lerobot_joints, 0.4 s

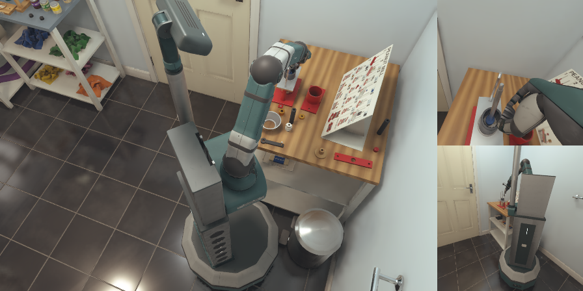R joints -37 26 100 17 29, 532 391 967, -13 27 -95, 97 24 -7, 18, tips 15 23 124, 15 68 125, 7 45 63. Torso joints 578. Base. Camera -174 -508 2125, 16 49 -86, 92 -40 -6
{"j1.pos": -36.8, "j2.pos": 26.0, "j3.pos": 100.4, "j4.pos": 17.0, "j5.pos": 29.4, "grip.pos": 19, "thumb_x.pos": 15.4, "thumb_y.pos": 23.5, "thumb_z.pos": 124.3, "index_x.pos": 14.7, "index_y.pos": 68.4, "index_z.pos": 125.4, "middle_x.pos": 6.8, "middle_y.pos": 44.9, "middle_z.pos": 62.9, "t1.pos": 578.0, "forward.pos": 0.0, "left.pos": 0.0, "turn_left.pos": 0.0}

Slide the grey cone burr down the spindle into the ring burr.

{"j1.pos": -34.9, "j2.pos": 24.2, "j3.pos": 107.5, "j4.pos": 8.9, "j5.pos": 17.2, "grip.pos": 3, "thumb_x.pos": 17.1, "thumb_y.pos": 41.8, "thumb_z.pos": 119.2, "index_x.pos": 17.4, "index_y.pos": 50.7, "index_z.pos": 120.6, "middle_x.pos": 6.8, "middle_y.pos": 45.0, "middle_z.pos": 62.8, "t1.pos": 578.0, "forward.pos": 0.0, "left.pos": 0.0, "turn_left.pos": 0.0}
